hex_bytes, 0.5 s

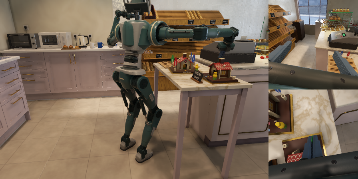R 677 213 1351, -5 88 47, 99 -1 12, 1. L 32 -128 1986, 94 12 33, 30 24 -92, 110. Base. Camera 1226, 0 34 94, 100 1 0

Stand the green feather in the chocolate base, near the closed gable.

7D08068598087EE804FF2800800800800800800000800800800
